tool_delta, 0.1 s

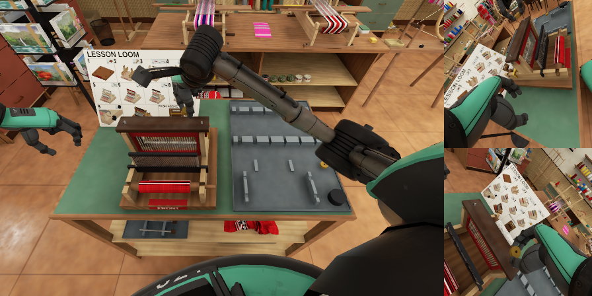R -90 351 408, 0 100 1, -45 0 90, 21, tips 15 28 124, 24 64 125, 6 63 125, -10 42 56, -22 42 51. L -425 421 335, 0 100 0, -78 0 -63, 44, tips 15 -17 124, 24 -76 125, 6 -77 125, -10 -40 66, -21 -39 60. Base. Head -20 51. Camera 1428, 1 79 62, 100 -1 0

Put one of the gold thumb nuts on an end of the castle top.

R549525499500501489485t502513496i499493498m500495498r500501500l501500500 L500500500500500500501t500500500i500500500m500500500l500500500 B500500500 E500500
